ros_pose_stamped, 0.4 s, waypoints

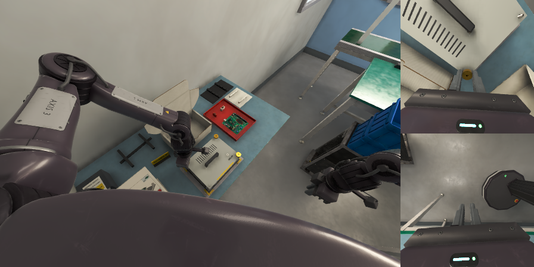R 308 -401 132, 0 1 -100, -87 49 1, 12. L 358 117 78, 0 0 -100, -100 1 0, 23. Base. Head 10 58. Camera 122 9 742, 52 9 -85, 17 -99 0
right_pose: {position: {x: 0.3078, y: -0.4013, z: 0.1316}, orientation: {x: -0.504, y: 0.863, z: 0.004, w: 0.001}}
right_gripper: {position: 0.0125}
left_pose: {position: {x: 0.3581, y: 0.1174, z: 0.0783}, orientation: {x: 0.703, y: -0.712, z: 0.000, w: 0.001}}
left_gripper: {position: 0.0234}
base: {forward: 0.0000, left: 0.0000, turn_left: 0.000}
head: {pan: 0.173, tilt: 1.011}

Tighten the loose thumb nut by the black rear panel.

right_pose: {position: {x: 0.3081, y: -0.4009, z: 0.1317}, orientation: {x: -0.504, y: 0.864, z: 0.004, w: 0.001}}
left_pose: {position: {x: 0.3595, y: 0.1179, z: 0.0788}, orientation: {x: 0.408, y: -0.913, z: 0.000, w: -0.001}}
left_gripper: {position: 0.0135}
base: {forward: 0.0001, left: -0.0001, turn_left: 0.000}
head: {pan: 0.172, tilt: 1.011}
